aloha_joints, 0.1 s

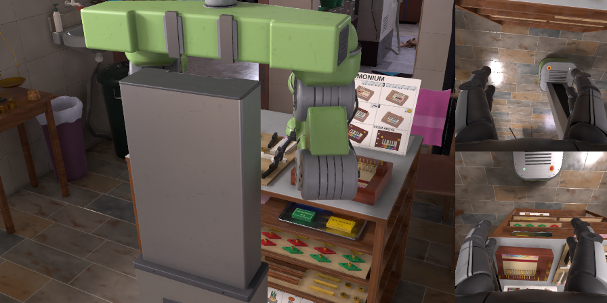R joints -23 -42 94 66 106 164 39, 382 -71 1011, 0 0 -100, 0 100 0, 126, tips 18 -74 147, 18 74 147, -18 74 147, -18 -74 147. L joints 26 -36 95 58 69 -158 133, 397 348 1012, 0 0 -100, 0 -100 0, 126, tips 18 74 147, 18 -74 147, -18 -74 147, -18 74 147. Torso joints 765. Base. Camera -874 -449 1715, 80 39 -45, 42 -90 -4
[0.447, -0.635, 1.660, 1.008, 1.200, -2.759, 2.323, 1.00, 0.018, 0.074, 0.147, 0.018, -0.074, 0.147, -0.018, -0.074, 0.147, -0.018, 0.074, 0.147, -0.403, -0.738, 1.645, 1.153, 1.846, 2.861, 0.678, 1.00, 0.018, -0.074, 0.147, 0.018, 0.074, 0.147, -0.018, 0.074, 0.147, -0.018, -0.074, 0.147, 0.765, 0.000, 0.000, 0.000]

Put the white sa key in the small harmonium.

[0.448, -0.634, 1.661, 1.006, 1.201, -2.759, 2.323, 1.00, 0.018, 0.074, 0.147, 0.018, -0.074, 0.147, -0.018, -0.074, 0.147, -0.018, 0.074, 0.147, -0.404, -0.737, 1.646, 1.150, 1.845, 2.862, 0.678, 1.00, 0.018, -0.074, 0.147, 0.018, 0.074, 0.147, -0.018, 0.074, 0.147, -0.018, -0.074, 0.147, 0.765, 0.029, 0.035, 0.046]
